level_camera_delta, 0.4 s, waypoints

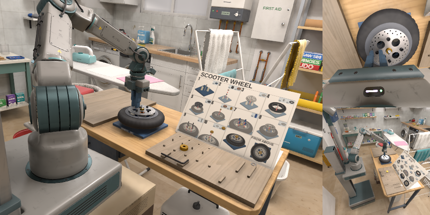R -77 385 1033, 0 100 -1, 76 -1 -65, 15. Base. Camera 482, 4 35 94, 99 -10 0

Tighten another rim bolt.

R500487499501395501500 B500500500
